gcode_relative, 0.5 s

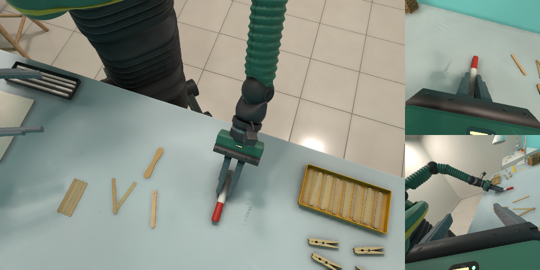R 372 -302 198, 31 93 -22, 89 -36 -27, 110. L 701 -2 18, 51 -56 -65, -74 -67 -1, 16. Camera 813 -120 747, -34 17 -92, 46 89 -1

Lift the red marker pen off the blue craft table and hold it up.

T1 G91 G1 X55.3 Y53.3 Z-3.0 A-7.3 B-5.2 C4.0 S96.0
T2 G91 G1 X-2.5 Y0.6 Z26.7 A0.6 B-1.3 C-3.2 S0.0
